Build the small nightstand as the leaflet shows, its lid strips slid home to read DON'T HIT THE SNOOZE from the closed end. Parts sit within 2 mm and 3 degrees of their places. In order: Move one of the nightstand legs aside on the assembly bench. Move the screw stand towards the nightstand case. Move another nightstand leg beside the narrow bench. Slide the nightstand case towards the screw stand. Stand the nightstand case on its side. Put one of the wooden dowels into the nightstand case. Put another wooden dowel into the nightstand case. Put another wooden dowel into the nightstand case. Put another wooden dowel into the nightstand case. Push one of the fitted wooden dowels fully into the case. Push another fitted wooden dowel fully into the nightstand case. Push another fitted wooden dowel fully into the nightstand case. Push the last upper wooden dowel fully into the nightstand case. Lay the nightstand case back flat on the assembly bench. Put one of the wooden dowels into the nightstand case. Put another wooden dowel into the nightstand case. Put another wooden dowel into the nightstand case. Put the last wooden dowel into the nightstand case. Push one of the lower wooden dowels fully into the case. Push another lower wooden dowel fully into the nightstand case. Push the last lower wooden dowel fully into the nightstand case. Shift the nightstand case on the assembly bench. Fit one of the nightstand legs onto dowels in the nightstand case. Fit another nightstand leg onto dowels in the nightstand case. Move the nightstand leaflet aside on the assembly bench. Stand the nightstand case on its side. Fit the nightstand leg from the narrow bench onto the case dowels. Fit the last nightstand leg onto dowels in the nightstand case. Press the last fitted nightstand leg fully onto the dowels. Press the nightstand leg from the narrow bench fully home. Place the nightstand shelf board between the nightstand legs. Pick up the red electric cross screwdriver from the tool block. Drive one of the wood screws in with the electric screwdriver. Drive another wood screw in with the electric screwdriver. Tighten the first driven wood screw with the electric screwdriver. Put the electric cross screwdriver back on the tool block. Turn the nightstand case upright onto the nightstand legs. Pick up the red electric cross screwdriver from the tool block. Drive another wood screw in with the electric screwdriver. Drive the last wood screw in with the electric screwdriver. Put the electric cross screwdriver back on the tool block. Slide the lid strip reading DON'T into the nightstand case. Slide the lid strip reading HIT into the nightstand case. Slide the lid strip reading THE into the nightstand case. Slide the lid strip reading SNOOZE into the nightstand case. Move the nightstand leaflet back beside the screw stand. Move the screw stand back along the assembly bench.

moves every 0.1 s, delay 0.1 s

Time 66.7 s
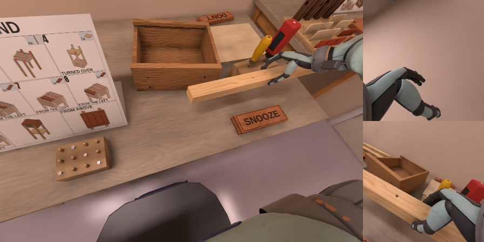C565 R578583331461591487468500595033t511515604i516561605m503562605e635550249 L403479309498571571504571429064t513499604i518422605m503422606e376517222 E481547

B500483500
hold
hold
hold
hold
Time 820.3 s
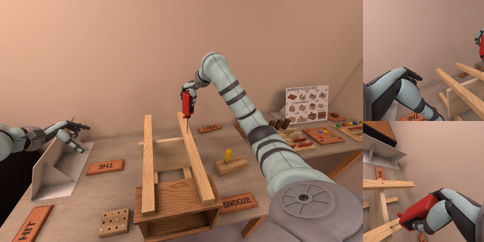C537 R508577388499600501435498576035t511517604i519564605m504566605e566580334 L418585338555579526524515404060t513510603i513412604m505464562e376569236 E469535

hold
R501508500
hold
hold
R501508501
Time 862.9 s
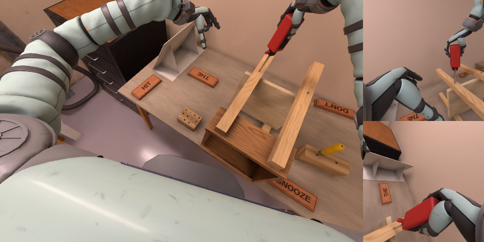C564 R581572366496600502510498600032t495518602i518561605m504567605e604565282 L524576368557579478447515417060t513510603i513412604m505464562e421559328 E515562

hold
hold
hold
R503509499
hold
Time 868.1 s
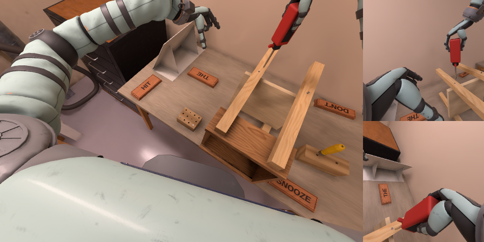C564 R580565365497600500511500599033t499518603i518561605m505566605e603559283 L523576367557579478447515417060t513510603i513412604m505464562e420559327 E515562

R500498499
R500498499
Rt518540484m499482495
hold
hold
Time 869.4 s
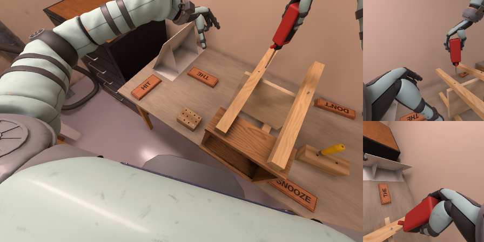C564 R580565365497600500511500599031t494519601i519560605m505567605e603559283 L523576367557579478447515417060t513510603i513412604m505464562e420559327 E515562

hold
R512496488t519540484
R526495478501500501500
R535495471
R540495467501500502500
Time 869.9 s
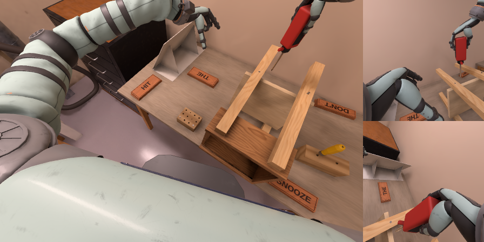C564 R589564358496600501511499599032t494519601i519560605m505567605e611561275 L523576367557579478447515417060t513510603i513412604m505464562e420559327 E515562

R542494466501500502500
R542494467501500501500e521506469
R540495468501500501500
R539495468
R534498472500500501500
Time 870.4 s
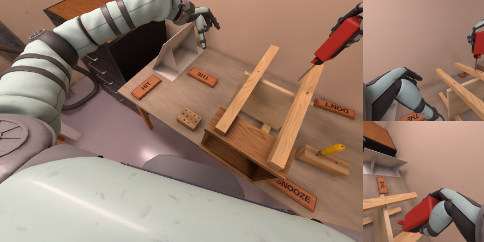C564 R609563343493600504511497599032t494519601i519560605m505567605e620564261 L523576367557579478447515417060t513510603i513412604m505464562e419559327 E515562

R526501478
R515506487
R504510495500500500500e498513496
R499506499e497510500
hold
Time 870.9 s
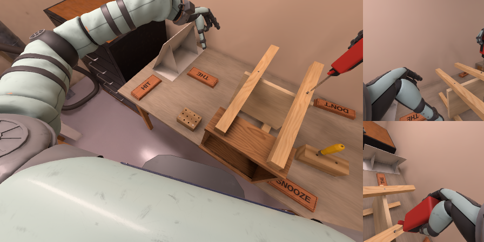C564 R619567335491599504511497599032t494519601i519560605m505567605e624567251 L523576368557579478447515417060t513510603i513412604m505464562e419559327 E515562

R498497499
Rt519540484
hold
hold
R498497499
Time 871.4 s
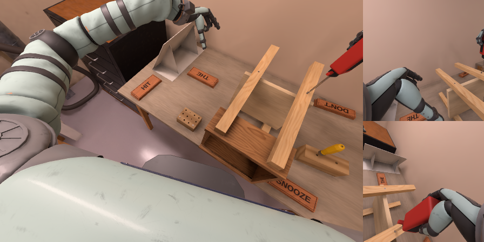C564 R619567335491600504511497599032t495518602i519560605m505567605e624567251 L523576367557579478447515417060t513510603i513412604m505464562e419559327 E515562

hold
hold
R498497499
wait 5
R500497501
R500498502500500499500
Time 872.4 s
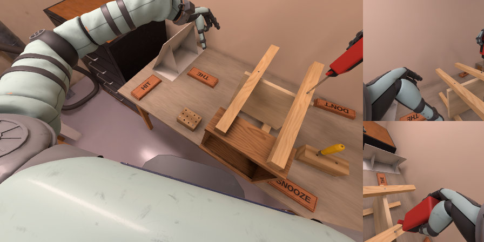C564 R619567335491600504511497599032t496518602i519560605m505567605e624567251 L523576367557579478447515417060t513510603i513412604m505464562e419559327 E515562

hold
R499498499
hold
hold
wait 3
R499501499499500499500
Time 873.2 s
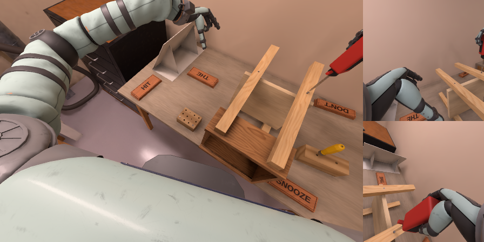C564 R619568336492600504511497599032t496518602i519560605m505567605e624567251 L523576367557579478447515417060t513510603i513412604m505464562e419559327 E515562

R499504499
R498502499
R498499499
hold
hold
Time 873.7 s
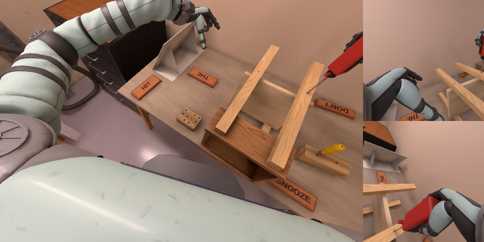C564 R619569336493600503511498599032t496518602i519560605m505567605e624568251 L523576368557579478447515417060t513510603i513412604m505464562e420559327 E515562

R500500499
R500503499
R499505499
R499505499
R500506499
R501505500
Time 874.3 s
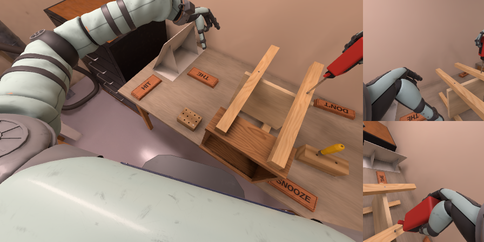C564 R620570336493600504511497599031t494519601i519559605m506567605e624569252 L523576368557579478447515417060t513510603i513412604m505464562e420560328 E515562

R501506499
R500507499
hold
hold
R502507499
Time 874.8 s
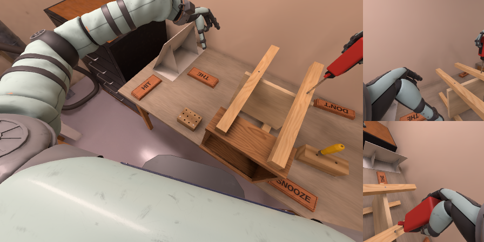C564 R619570337493600504510497599030t492519600i519559605m506567605e625569252 L523576368557579478447515417060t513510603i513412604m505464562e421560328 E515562

Rt523540484i498477491m498481494
R502508499
hold
hold
hold
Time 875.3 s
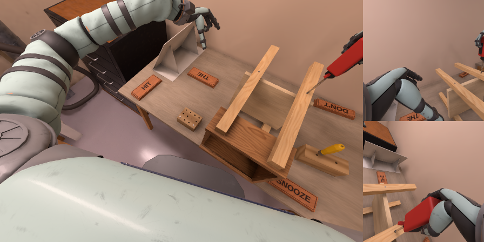C564 R620571337493600504510497599030t492519601i520559604m506567605e625569252 L524576368557579478447515417060t513510603i513412604m505464562e421560328 E515562

hold
hold
hold
hold
hold
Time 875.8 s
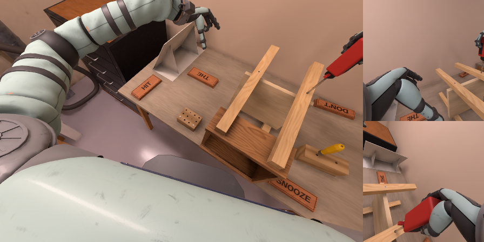C564 R620571337493600504510497599030t492519601i520559604m506567605e624569252 L524576368557579478447515417060t513510603i513412604m505464562e421560328 E515562

R501507499
hold
R501508499
hold
hold
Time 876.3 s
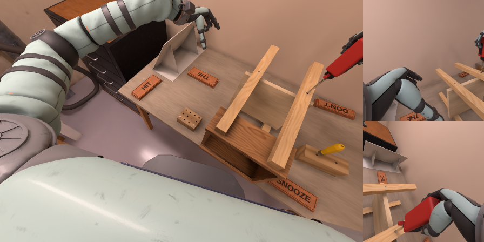C564 R619571337493600504510497599030t492520600i520559604m506567605e625570252 L524576368557579478447515417060t513510603i513412604m505464562e421560328 E515562

hold
hold
hold
R502508499
hold
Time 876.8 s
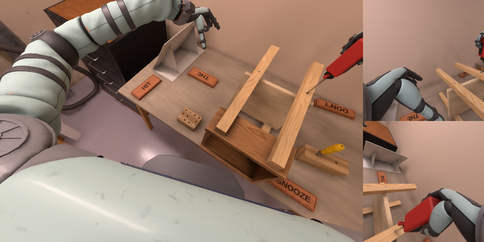C564 R619571337493600504510497599030t492520600i520559604m506567605e624570252 L524576368557579478447515417060t513510603i513412604m505464562e421560328 E515562

hold
hold
hold
hold
R502508499
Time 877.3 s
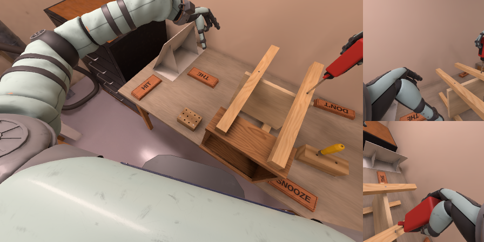C564 R620571337493600504510497599030t492520600i520559604m507567605e624570252 L524576368557579478447515417060t513510603i513412604m505464562e421560328 E515562

hold
hold
hold
R502508500
hold
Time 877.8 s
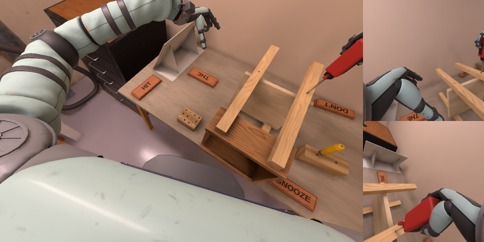C564 R620572337493600504510497599030t492520600i520559604m507567605e625570252 L524576368557579478447515417060t513510603i513412604m505464562e421560328 E515562

hold
hold
R502508499
hold
hold
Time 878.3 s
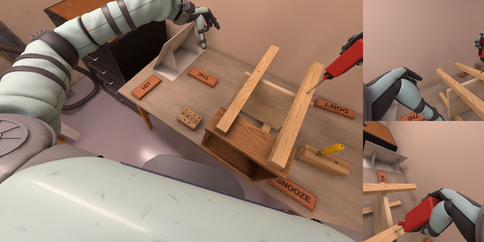C564 R620572337493600504510497599030t492520600i520558604m507567605e624570252 L524576368557579478447515417060t513510603i513412604m505464562e421560328 E515562

R502508499
hold
hold
R502508499
hold
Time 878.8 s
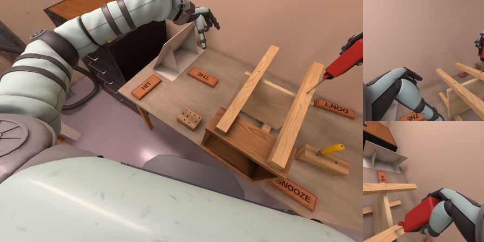C564 R620572337493600504510497599030t492520600i520558604m507567605e624570252 L524576368557579478447515417060t513510603i513412604m505464562e421560328 E515562

hold
hold
R502508499
hold
hold
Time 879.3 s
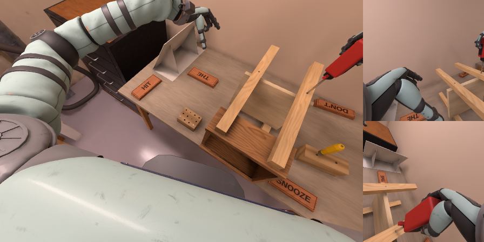C564 R620572337493600504510497599030t492520600i520558604m507567605e624570251 L524576368557579478447515417060t513510603i513412604m505464562e421560328 E515562

hold
R502508500
hold
R502508499
hold
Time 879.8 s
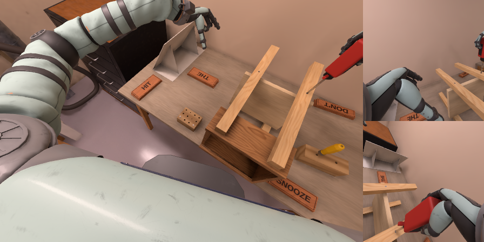C564 R620572337493600504510497599030t492520600i520558604m507567605e624570252 L524576368557579478447515417060t513510603i513412604m505464562e421560328 E515562

R502508499
hold
R502509499
R502508499
hold
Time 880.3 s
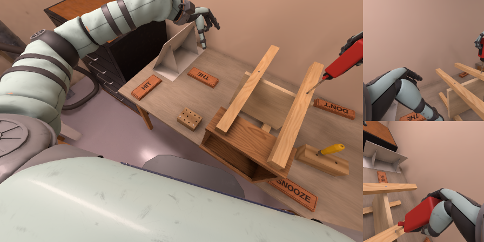C564 R620572337493600504510497599030t492520600i520558604m507567605e624570251 L524576368557579478447515417060t513510603i513412604m505464562e421560328 E515562

hold
hold
R502509499
hold
R502508499
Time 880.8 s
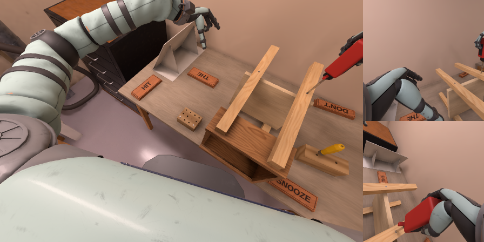C564 R619572337493600504510497599029t491520600i520558604m507567605e624570251 L524576368557579478447515417060t513510603i513412604m505464562e421560328 E515562

hold
hold
hold
R503509499
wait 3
R503508500
hold
